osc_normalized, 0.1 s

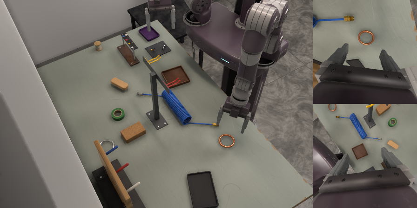R 284 -191 335, 25 32 -91, 82 -57 3, 94. L 323 267 102, 28 8 -96, -42 91 -5, 94. Base. Camera 1036 687 1289, -38 -48 -79, -74 67 -5

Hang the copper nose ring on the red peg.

[0.003, 0.002, 0.000, 0.000, 0.000, 0.000, -1.00, 0.022, 0.016, -0.099, 0.019, 0.002, -0.051, -1.00, 0.000, 0.000, 0.000]
